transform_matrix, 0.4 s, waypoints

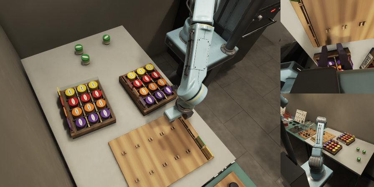R 516 390 114, 0 1 -100, 100 -6 0, 23. Base. Camera 914 581 861, -36 -41 -84, -83 55 9
matrix: 0.057 0.998 0.001 0.516 0.998 -0.057 0.006 0.390 0.006 0.000 -1.000 0.114; gripper: 0.023
base: 0.000 0.000 0.000

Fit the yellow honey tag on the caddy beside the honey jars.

matrix: 0.082 0.997 -0.002 0.476 0.997 -0.082 0.000 0.543 0.000 -0.002 -1.000 0.093
